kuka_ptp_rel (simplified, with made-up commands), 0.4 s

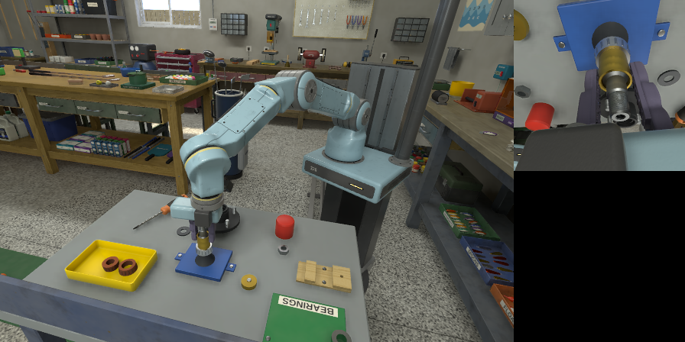R joints -2 66 7 47 -30 79 -52, 758 61 86, 1 0 -100, 62 -79 1, 28. Torso joints 577. Camera 1024 470 505, -63 -63 -46, -72 70 3

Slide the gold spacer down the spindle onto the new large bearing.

PTP_REL {A1 0.08, A2 -0.69, A3 0.11, A4 0.67, A5 0.00, A6 -0.27, A7 -0.28}
GRIP(41.3)
